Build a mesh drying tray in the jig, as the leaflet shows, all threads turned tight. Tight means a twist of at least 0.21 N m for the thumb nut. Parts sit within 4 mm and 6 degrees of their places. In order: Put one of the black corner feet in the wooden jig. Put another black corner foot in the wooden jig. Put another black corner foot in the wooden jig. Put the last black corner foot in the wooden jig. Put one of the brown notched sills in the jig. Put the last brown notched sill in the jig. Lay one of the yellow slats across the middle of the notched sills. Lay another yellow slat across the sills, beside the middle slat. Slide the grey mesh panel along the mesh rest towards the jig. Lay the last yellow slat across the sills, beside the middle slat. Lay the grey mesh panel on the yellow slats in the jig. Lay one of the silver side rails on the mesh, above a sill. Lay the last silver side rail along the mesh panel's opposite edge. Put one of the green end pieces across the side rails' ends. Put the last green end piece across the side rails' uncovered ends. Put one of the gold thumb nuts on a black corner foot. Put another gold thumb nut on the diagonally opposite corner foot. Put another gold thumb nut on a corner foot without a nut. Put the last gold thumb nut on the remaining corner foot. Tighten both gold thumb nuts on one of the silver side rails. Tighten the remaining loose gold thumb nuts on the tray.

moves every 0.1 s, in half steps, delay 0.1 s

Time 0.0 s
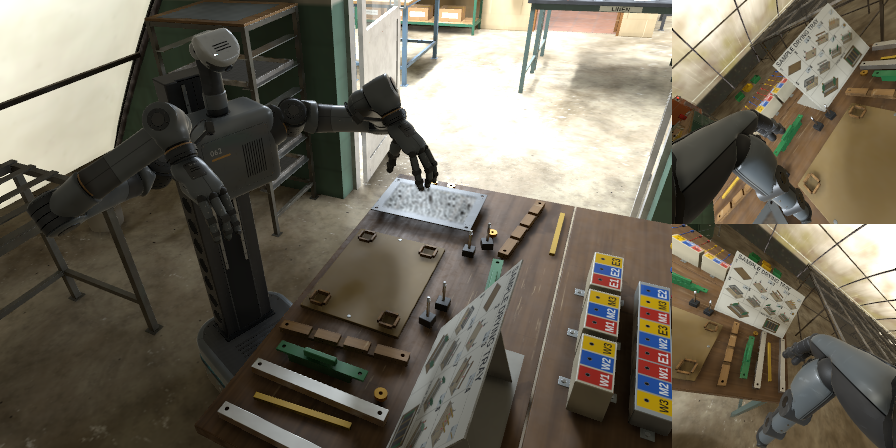C535 R426636460500600501566501425096t517487622i529606624m506607625r482607621e332635475 L532651525500600499435501576096t517513622i529394623m506393625r482393621e522652621

hold
R500496500 L500496500
R500486500e500488500 L500486500e500488500
R500474500e498474501 L500474500e500474500
R498464501e500464500 L498462501e500464500
R498454501e502458499 L498454501e501458497
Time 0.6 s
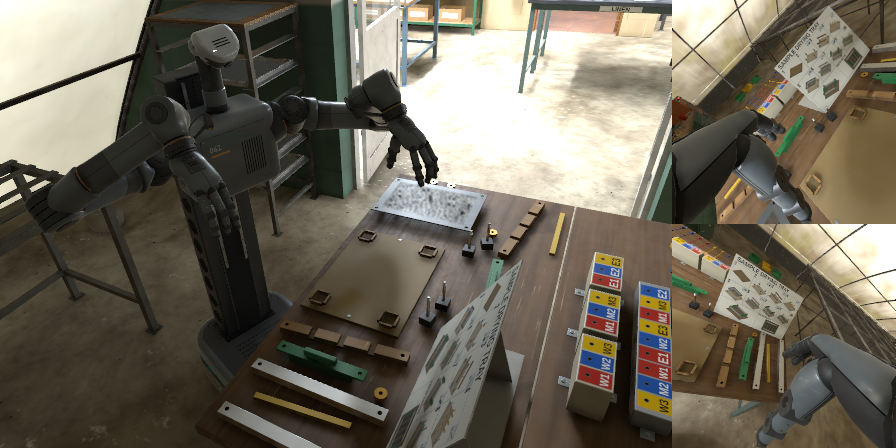C535 R426632460500600501566501425096t517487622i529606624m506607625r482607621e332632475 L532647525500600499435501576096t517513622i529394623m506393625r482393621e522649620

R500450500e504456498 L500450500e501456497
R500456500e502458499 L500458500e500458500
R500456500e500458500 L500458500e500458500
R501460502e500460500 L500460500e500460500
R501462502e500462500 L501460502e500460500
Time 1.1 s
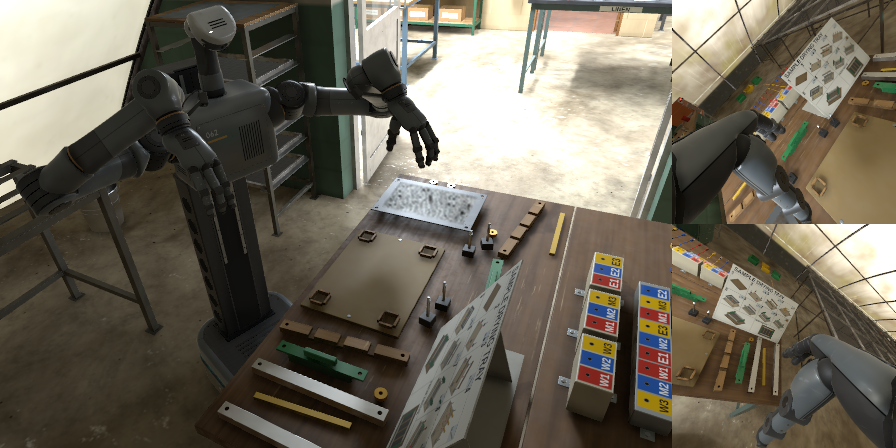C535 R426620460500600501566501425096t517487622i529606624m506607625r482607621e333621474 L532635525500600499435501576096t517513622i529394623m506393625r482393621e522638620

R500464500e500464500 L500464500e500462500
R500464500e498464501 L500466500e500464500
R500466500e500466500 L500466500e500466500
R500466500e500466500 L500466500e500466500
R500468500e498468501 L500468500e499466503
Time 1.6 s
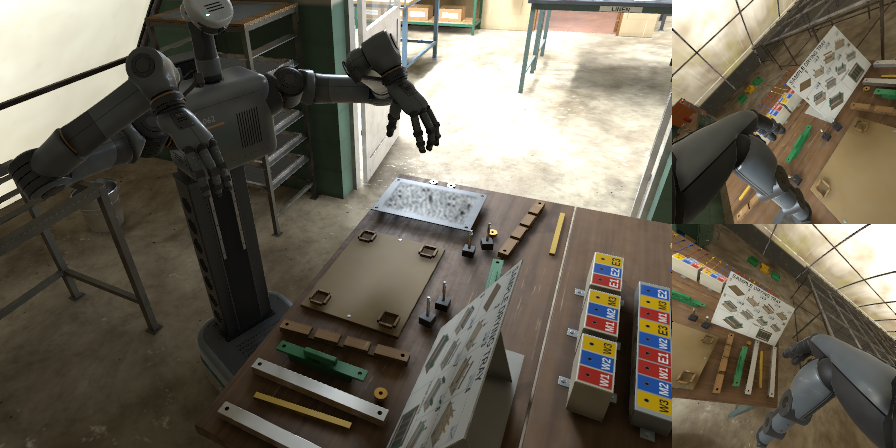C535 R426609460500600501566501425096t517487622i529606624m506607625r482607621e333611474 L532624525500600499435501576096t517513622i529394623m506393625r482393621e522627620

R500464500e500464500 L500464500e500466500
R500464500e500464500 L498464501e500466500
R498468501e498466501 L500466500e500466500
R498466501e498466501 L500466500e500464500
R500468500e498466501 L500468500e498466501
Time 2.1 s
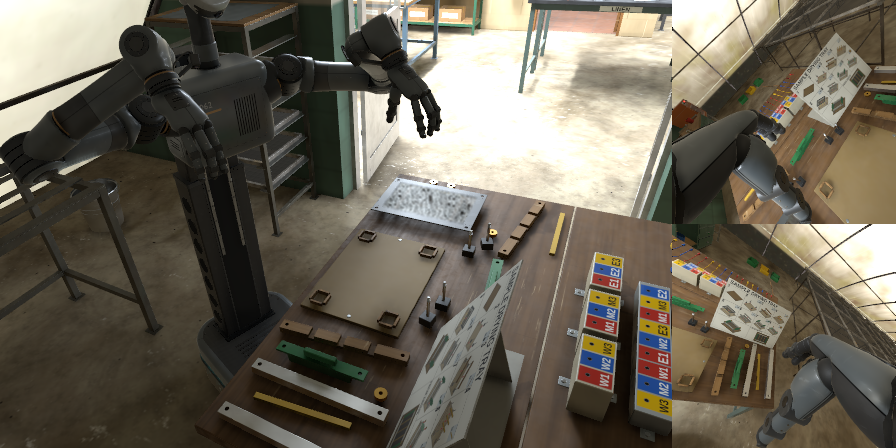C535 R426600460500600501566501425096t517487622i529606624m506607625r482607621e333601474 L532615525500600499435501576096t517513622i529394623m506393625r482393621e522618620

R500478500e495470503 L500478500e498472505
R500490500
R500498500
L500498500
hold
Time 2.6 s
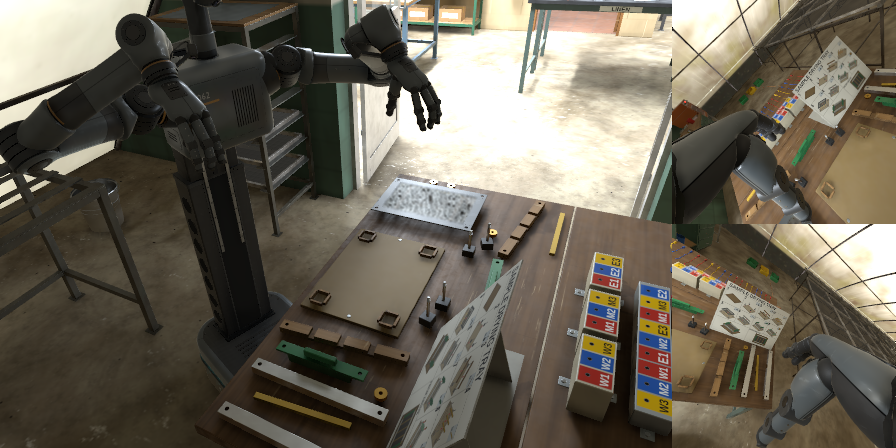C535 R426596460500600501566501425096t517487622i529606624m506607625r482607621e332595475 L532611525500600499435501576096t517513622i529394623m506393625r482393621e522613621

hold
B500500501
B500500511
B500500528
R503500501 L502500504 B500500547
R506498504 B500500556
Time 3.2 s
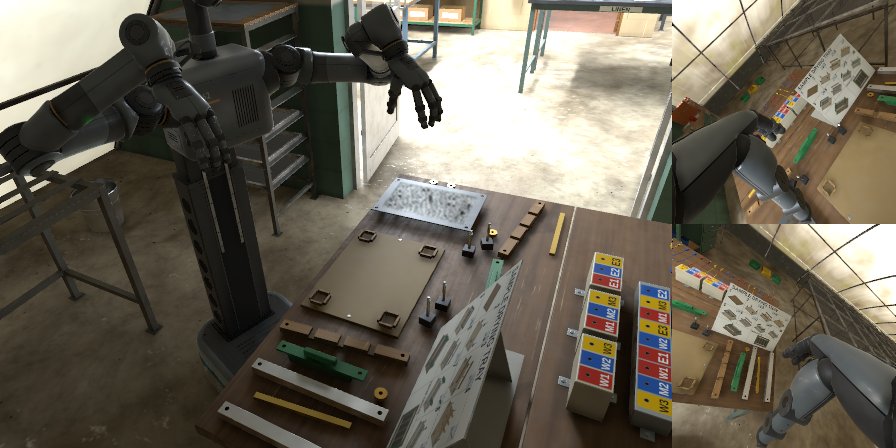C535 R430596461500600501568501427096t517487622i529606624m506607625r482607621e336595473 L533611529500600499432501574096t517513622i529394623m506393625r482393621e521612625

B500500553
R502498504 L502500504 B500500541
B500500523
R493500495 L495498494 B503500506
R492500493 L494498492 B512500497
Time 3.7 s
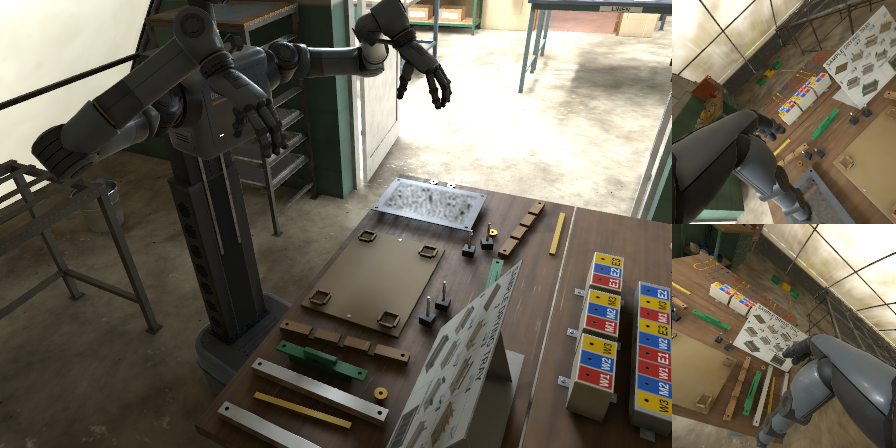C535 R452596470499600500579501439096t517487622i529606623m506607625r482607621e357595464 L543611554500600499421501561096t517513622i529394623m506393625r482393621e513612646

B524500497
B537500499
B547500501
B555500501
B559500501
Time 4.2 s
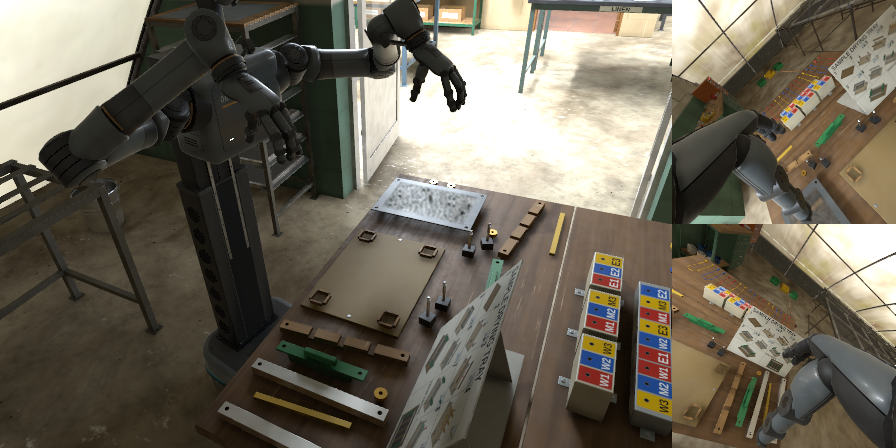C535 R463595460500600500579500439096t517487622i529606623m506607625r482607621e368595455 L553610544501600499421501561096t517513622i529394623m506393625r482393621e525612636

B561500501
B560500501
B557500501
B550500500
B541500500
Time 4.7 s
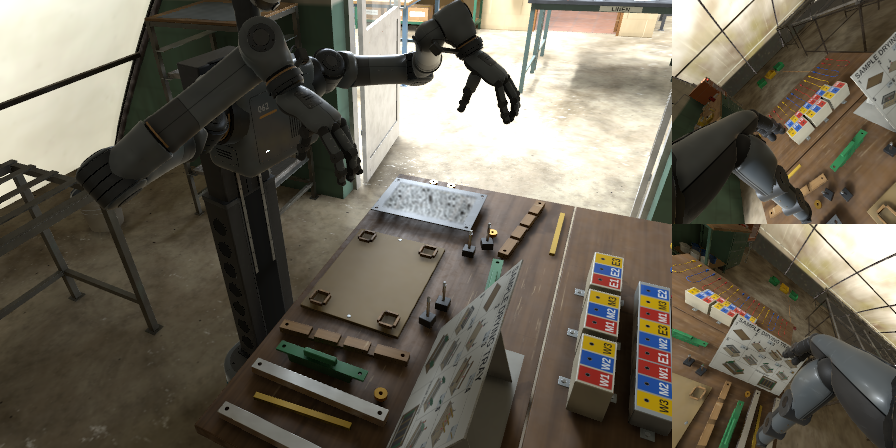C535 R487596441499600501579501439096t517487622i529606623m506607625r482607621e394595435 L577611526500600499421501561096t517513622i529394623m506393625r482393621e551612616

B529500500
R490496507 B517500500
hold
hold
hold
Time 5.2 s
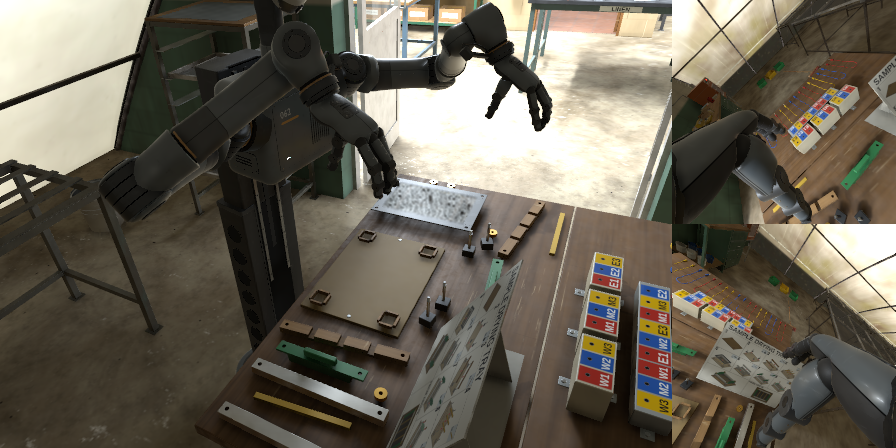C535 R501596431499600501579501439096t517487622i529606623m506607625r482607621e405595427 L591611515500600499421500561096t517513622i529394623m506393625r482393621e562612608

hold
hold
L504512498500498500500t500499500i500501500m500502500r500502500
L501524506500494500500t500493502i499507501m500507500r501507500
L498546514500490500500t500489502i499511501m500512500r501512500
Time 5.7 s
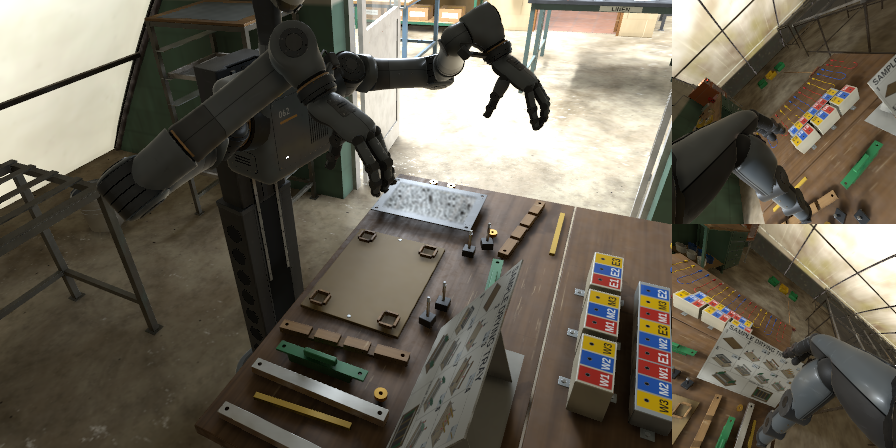C535 R500596431499600501579501439096t517487622i529606623m506607625r482607621e405595427 L591612516500600499421501561096t517512622i529394624m506393625r482393621e562613608

L498568519500486500500t500486501i499514501m500512500r501512500
L502588521500482500500t500487500i499512500m500512500r501512500
L504600522500480500500t500490500i499512500m500512500r501512500
L503606523500478500500t500489500i499511500m500512500r501512500
L500606522500478500500t500488500i499510500m500512500r501511500
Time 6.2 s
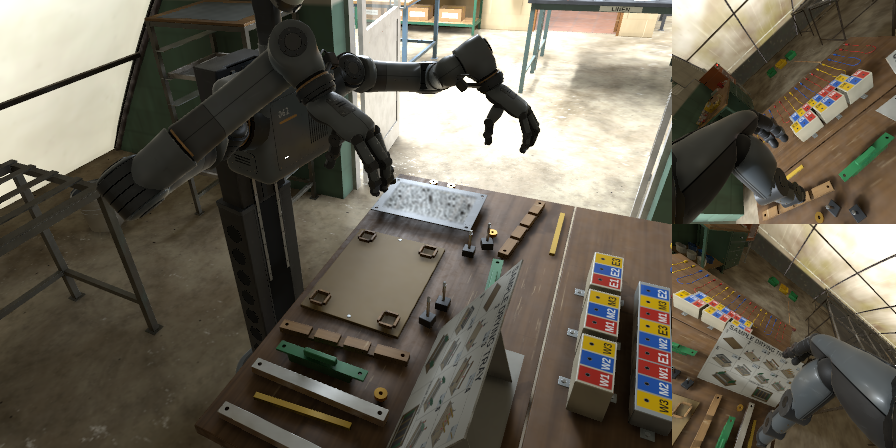C535 R500596431499600501579501439096t517487622i529606623m506607625r482607621e405595427 L591632521500600499413501549066t517495624i527413625m506411625r484412621e556620616

L500606522500478500500t500492500i500503500m500501500r500505500
L503604523500478500500t500501500i500501500m500501500
L503606523500478500500t500499500i500502500m500503500r500502500
L503606523500478500500t500492499i500506500e477532511
L502606521502478499500t501479496i499512498m500507499e478532509
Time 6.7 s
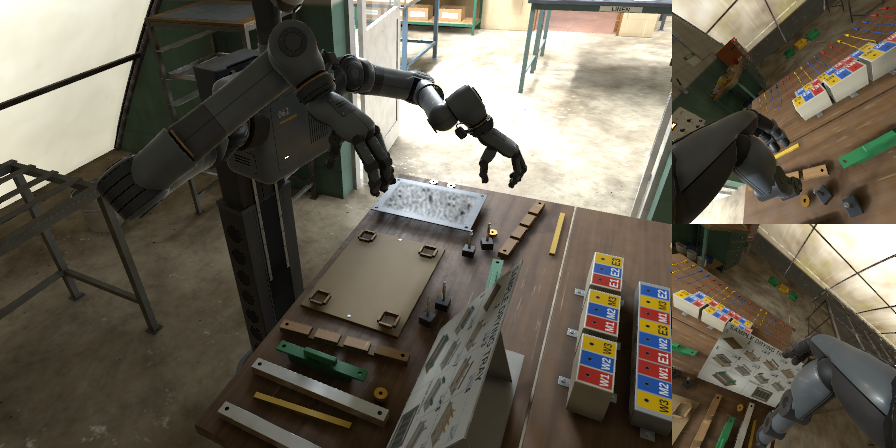C535 R500596431500600501579501439096t517487622i529606623m506607625r482607621e405595427 L592661527500600499404500529049t517486624i526421625m506420625r485421621e549630623

L502602521502478499500t500499500i500501500m500501500e477538503
L500592518500480500500i500496500e479534502
L499578516500484500500
L500554509500490500500
L500534504
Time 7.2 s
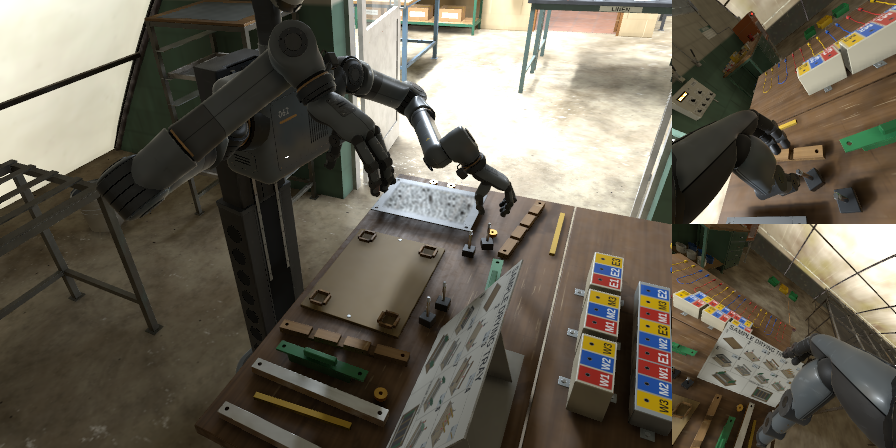C535 R500596431499600501579501439096t517487622i529606623m506607625r482607621e405595427 L592685532500600499401500512039t517480624i526425625m506424625r485423621e543639624

L501516502
hold
hold
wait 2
L500508500
L498522501
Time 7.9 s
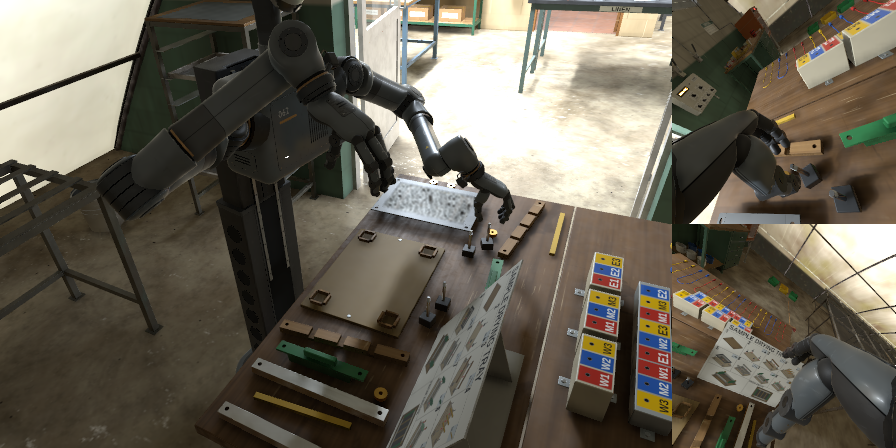C535 R500596431499600500579501439096t517487622i529606623m506607625r482607621e405595427 L592692533500600499400500509042t517482624i526423624m506424625r485423621e542641623

L498542501
L498556501
L497564499
L497562499499500498500
L498548501e493512495
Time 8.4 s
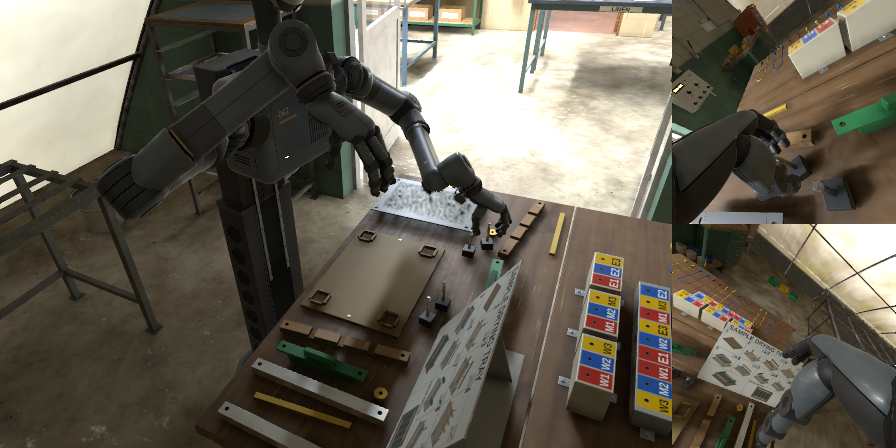C535 R500596431499600500579501439096t517487622i529606623m506607625r482607621e405595427 L592705533500600500400500509042t517482624i526423624m506424625r485423621e540645622

L499528503
L500512500
hold
hold
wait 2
L500502500t500494500i500505500m500506500r501506500
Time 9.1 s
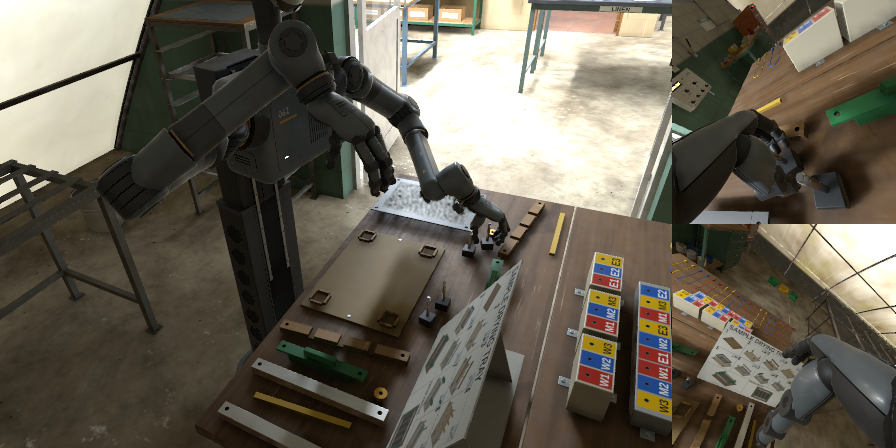C535 R500596431499600501579501439096t517487622i529606623m506607625r482607621e405595427 L592711533501600499400501509042t517482624i526423624m506424625r485423621e538647621

L501504502t500488500i499511500m500511500r501511500
Lt500488500i499511500m500512500r501512500
Lt500497500i500501500m500501500r500506500
Lt501486496i500505498m500502498
Lt502474491i499511496m500505497
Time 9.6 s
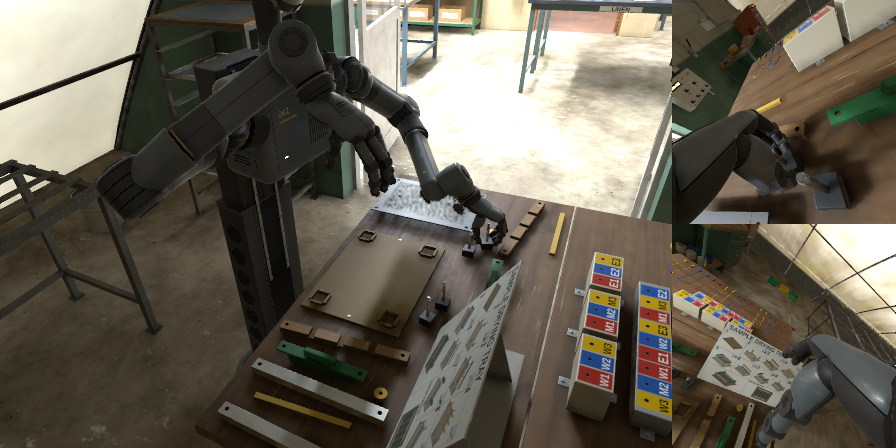C535 R500596431499600500579501439096t517487622i529606623m506607625r482607621e405595427 L592711533501600499400501509029t517476624i526431625m506431625r486435621e538647621

Lt503470488i499516495m500509496
Lt503473489i499517495m500510496
L500490500t504472490i498519495m500513496r500502500
L499476498
L501458493500506500500
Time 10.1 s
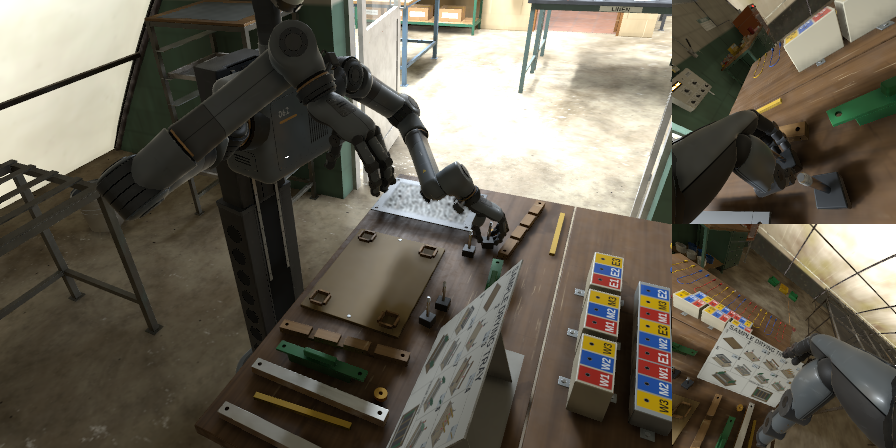C535 R500596431499600500579501439096t517487622i529606623m506607625r482607621e405595427 L592710533501600499400501509026t516472623i526430624m506429625r486435621e538647621

L504446485500514500500
L503448461500524500500
L501456435500532500500
L492468424500536500500e532492464
L477476422500536500500t506471489e528496462
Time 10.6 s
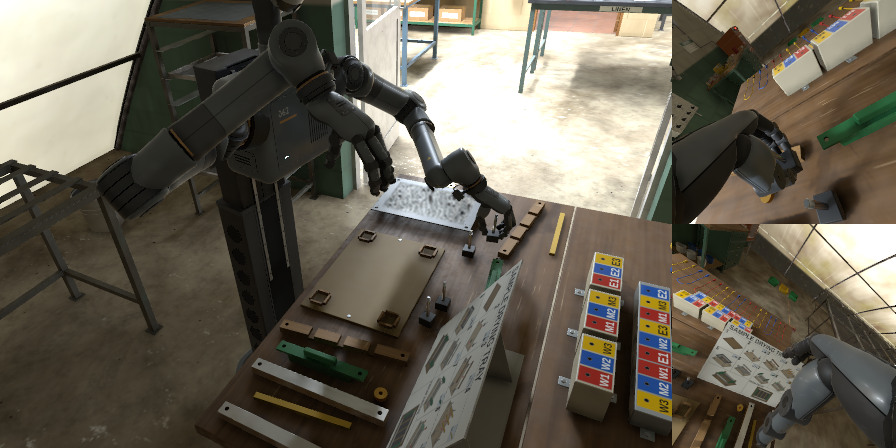C535 R500596432499600500579501439096t517487622i529606623m506607625r482607621e405595427 L592698523501600499404501529026t516473623i526430625m506430625r486436621e543643619

L459482426500536500500e519502466
L445488433498536501500e512504470
L432492444498536501500
L424492450500536500500
L420496459500536500500
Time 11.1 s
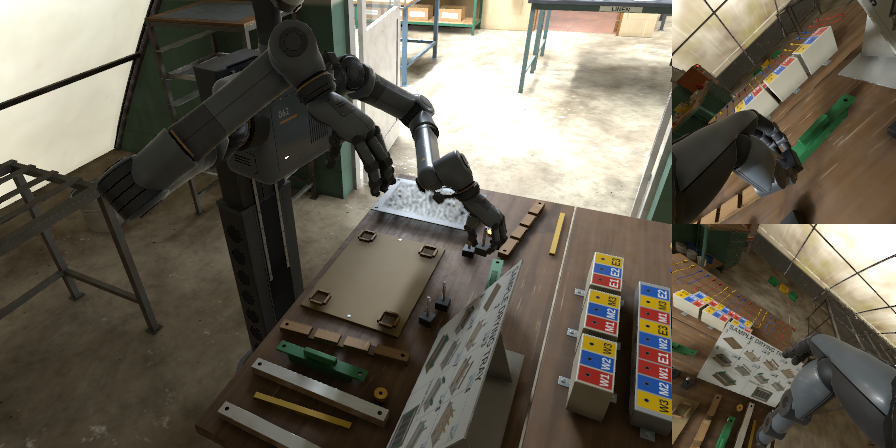C535 R500596431499600500579501439096t517487622i529606623m506607625r482607621e405595427 L578694504500600499420501559026t517473623i526430625m506430625r486436621e548644611

L415498464500538500500
L413500469500538500500
L413498473499536503500
L411500477499536503500e504502489
L407502479500536500500e504502485
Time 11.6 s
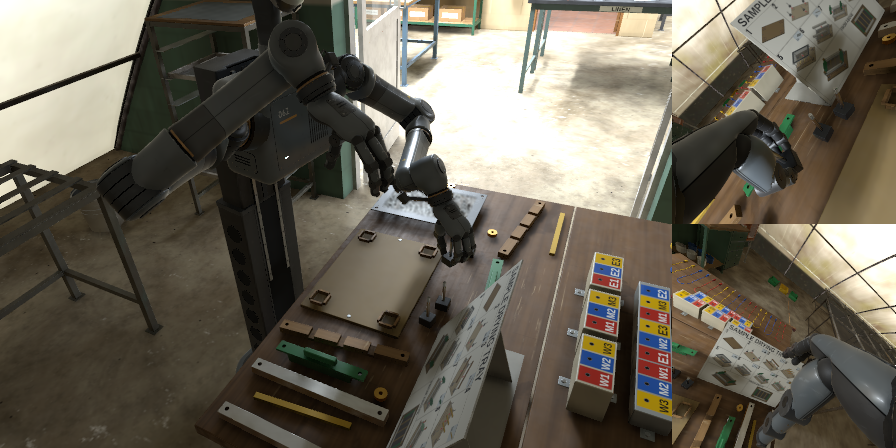C535 R500596431499600500579501439096t517487622i529606623m506607625r482607621e405595427 L554694495500600499445501584026t517473623i526430625m506430625r486436621e548646607

L405502480500536500500
L406502481501536502500
L404502482499536503500
L404502485498536501500
L402504486500536500500
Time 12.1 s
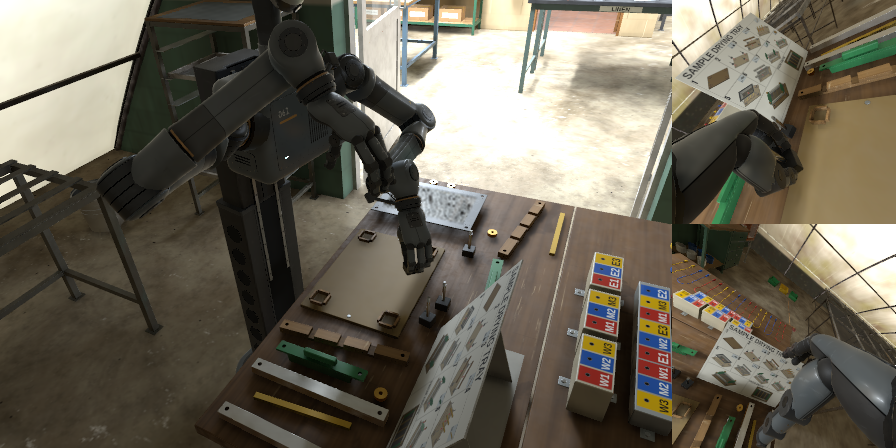C535 R500596431499600501579501439096t517487622i529606623m506607625r482607621e405595427 L531694490500600499473501596026t517473623i526430625m506430625r486436621e548648602

L402504486500536500500
L400504487501538502500
L400506487501538502500
L398506488500536500500e496512451
L398508488498536501500e493512445
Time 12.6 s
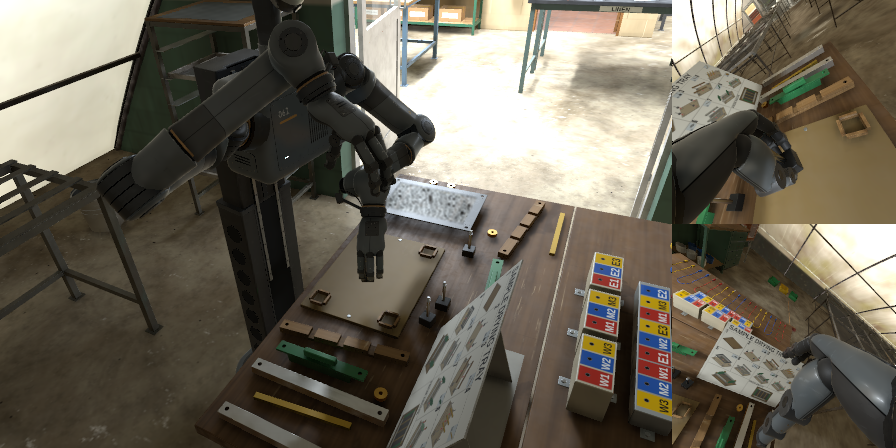C535 R500596431499600500579501439096t517487622i529606623m506607625r482607621e405595427 L501696486500600500512500599026t517473623i526430625m506430625r486436621e546653592

L399510489499536503500
L402512490501534502500
L413516491500530500500
L432522493500526500500
L462524496
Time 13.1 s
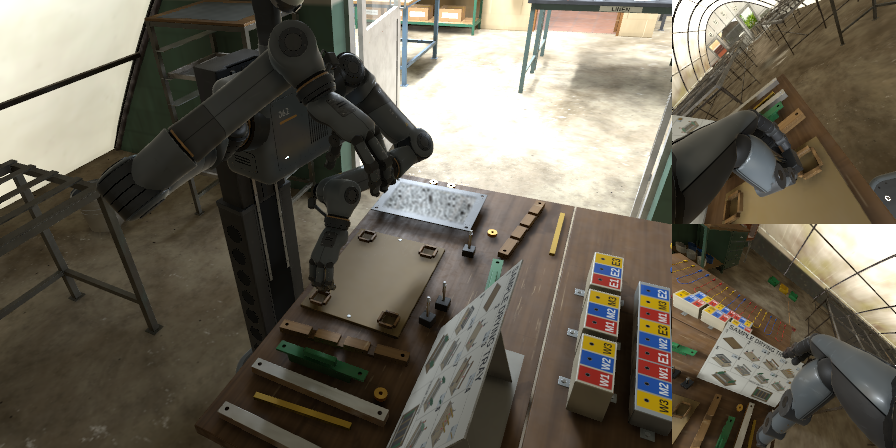C535 R500596431499600500579501439096t517487622i529606623m506607625r482607621e405595427 L475700483500600499542500591026t517473623i526430625m506430625r486436621e542657576

L488522499498504501500
L499514503
hold
hold
hold
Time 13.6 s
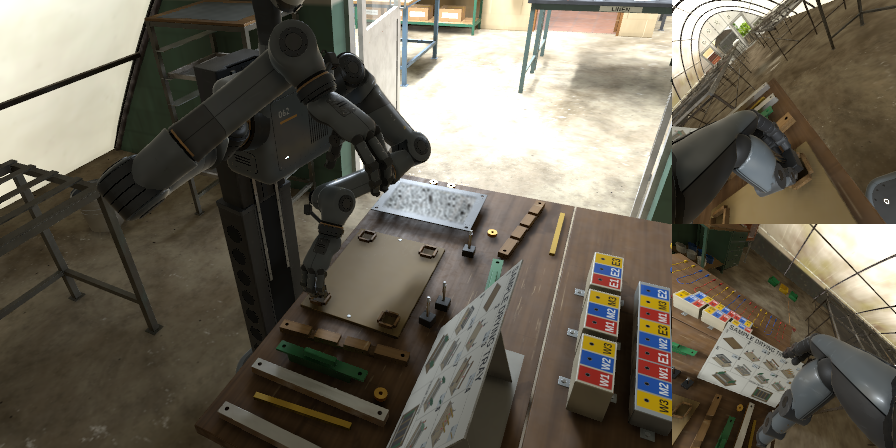C535 R500596431499600500579501439096t517487622i529606623m506607625r482607621e405595427 L472704483500600499546501589026t517473623i526430625m506430625r486436621e540658574

hold
L503502501
L504506500501500502500
L504510500
L503510501
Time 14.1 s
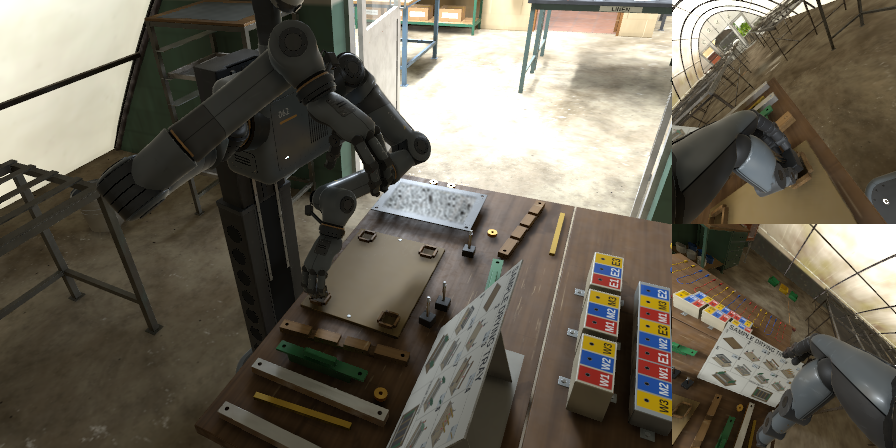C535 R500596431499600500579501439096t517487622i529606623m506607625r482607621e405595427 L472705483499600499546501589026t517473623i526430625m506430625r486436621e540658575

L500510500
L500508500
L500508500
L500510500
L500510500
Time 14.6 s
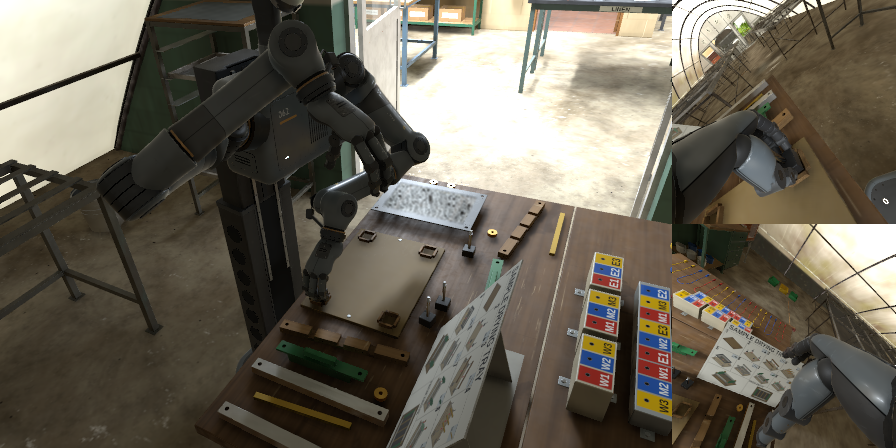C535 R500596431499600501579501439096t517487622i529606623m506607625r482607621e405595427 L472708483499600499546501589026t517473623i526430625m506430625r486436621e540658575

L500506500
L500502500
L500502500
hold
hold
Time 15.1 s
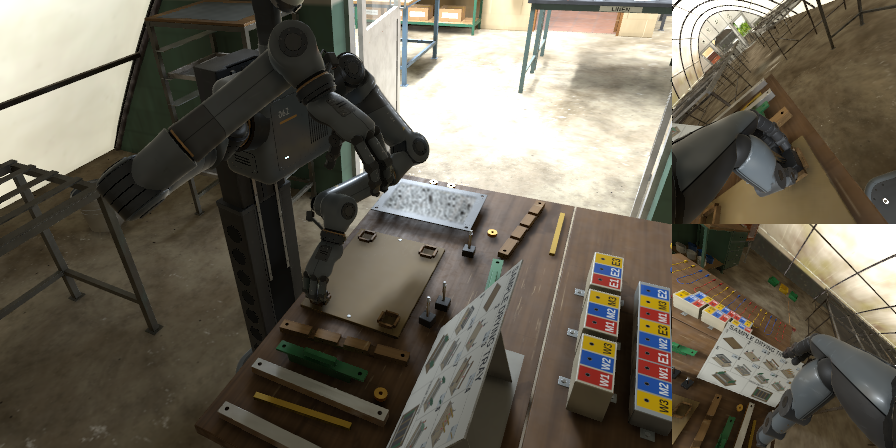C535 R500596431499600500579501439096t517487622i529606623m506607625r482607621e405595427 L472709483499600499546501589026t517473623i526430625m506430625r486436621e540659576

Lt504473491
L500498500t502487497i499509498m500506499
Lt500500499i500499500m500500501
L500496500t500501500m500499500r500499500
Lt500501500i500498500m500498499r500498500
L501496502t500501500i500498500m500498499r500497500
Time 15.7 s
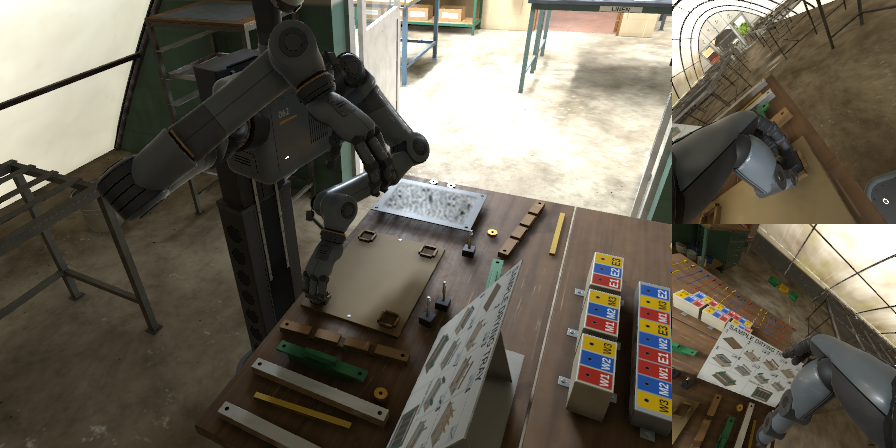C535 R500596431499600501579501439096t517487622i529606623m506607625r482607621e405595427 L472709483499600499546501589030t517475623i526429625m506429625r486436621e540659576

L501494502t500502500i500497500m500497500r500496500
L500492500t500509500i501493500m500493500r499490500
L500486500t500505500i500498500m500498500r499492500
L500464500t500508500i501494500m500494500r499489500
L503440501t500507500i501494500m500495500r499491500
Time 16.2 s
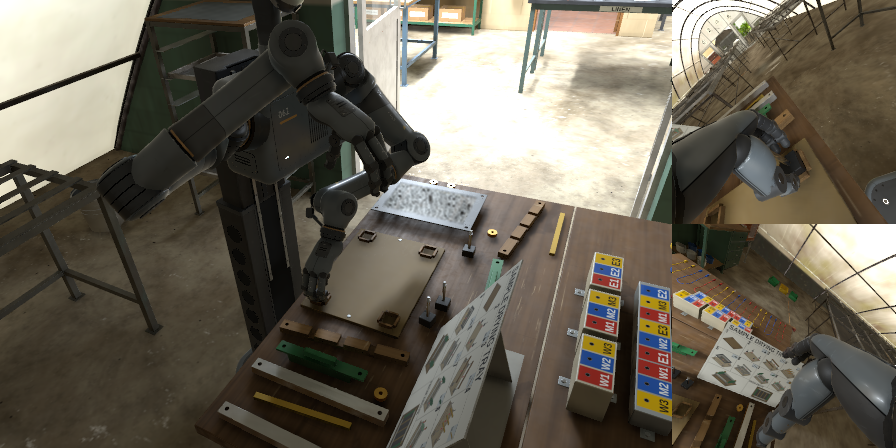C535 R500596431499600501579501439096t517487622i529606623m506607625r482607621e405595427 L473706483499600499546501589041t517481623i526423625m506423625r485426621e540658575

L513424505502500499500i500495500
L533420513e538462501
L559436525
L580458532
L590474538500498500500
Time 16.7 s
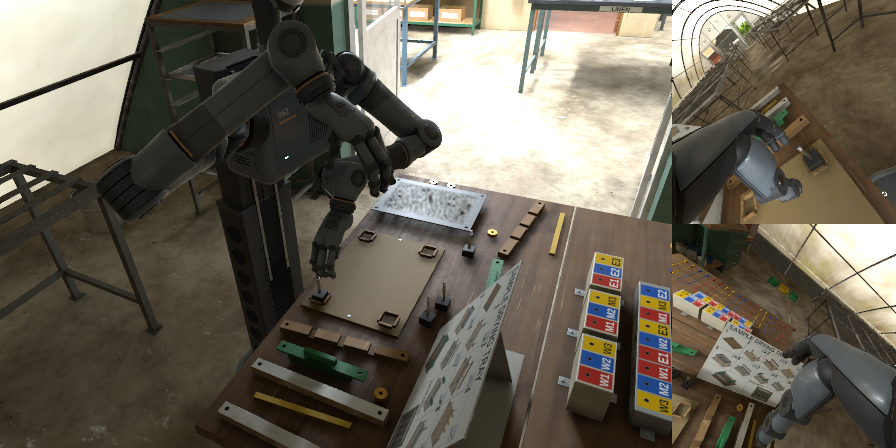C535 R500596431500600501579501439096t517487622i529606623m506607625r482607621e405595427 L482687487500600500546501589053t517488623i527418625m506418625r484418621e548650577

L593482539
L595488538
L595492538
L595496538
L595498538502498499500
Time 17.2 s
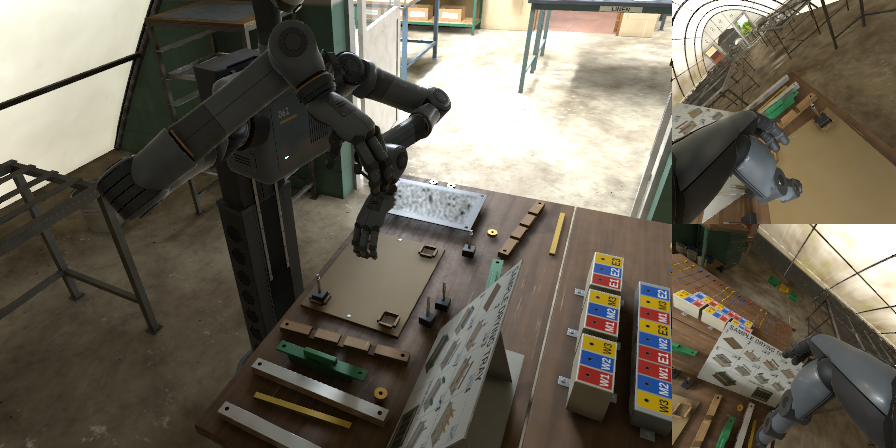C535 R500596431500600501579501439096t517487622i529606623m506607625r482607621e405595427 L508683497500600499545501589053t517488623i527418625m506418625r484418621e558635598

L595498540
L595500540
L595502538
L595504538
L595506540500498500500
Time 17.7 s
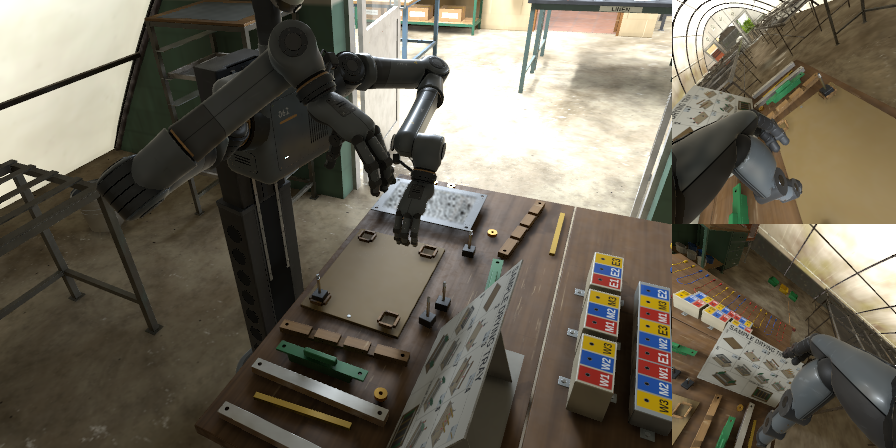C535 R500596431500600501579501439096t517487622i529606623m506607625r482607621e405595427 L534683508500600499544500590053t517488623i527418625m506418625r484418621e558617614

L595506538
L595508538
L593510539
L593512539
L590514538e499492503
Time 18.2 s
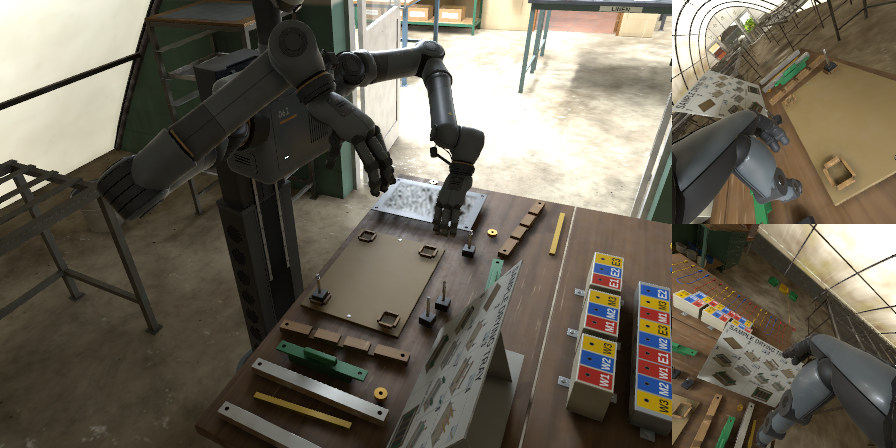C535 R500596431500600501579501439096t517487622i529606623m506607625r482607621e405595427 L560685519500600499543501590053t517488623i527418625m506418625r484418621e556607621

L578516533e502494499
L564516526502498499500e501506497
L537518517e501510497
L515520508
hold
